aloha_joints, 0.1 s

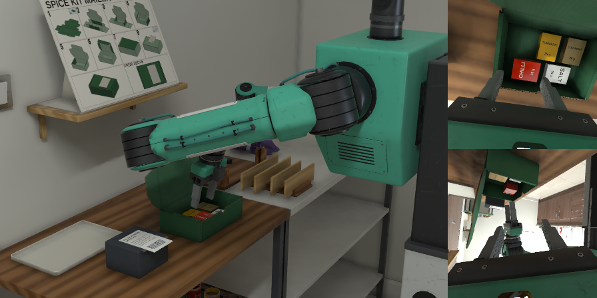R joints 47 45 -49 78 121 -90 75, 580 -229 1017, -33 81 -49, -84 -49 -24, 66. L joints 72 22 -97 103 58 -79 86, 534 21 925, 20 -1 -98, 1 -100 1, 66. Torso joints 756. Base. Camera -468 1474 1652, 51 -80 -31, -84 -54 1
[1.255, 0.389, -1.692, 1.803, 1.018, -1.383, 1.507, 0.60, 0.827, 0.781, -0.861, 1.363, 2.111, -1.575, 1.308, 0.60, 0.756, 0.000, 0.000, 0.000]

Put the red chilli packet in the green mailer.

[1.275, 0.436, -1.718, 1.849, 0.960, -1.361, 1.528, 0.60, 0.732, 0.771, -0.765, 1.307, 2.337, -1.471, 1.468, 0.60, 0.757, 0.000, 0.000, 0.000]
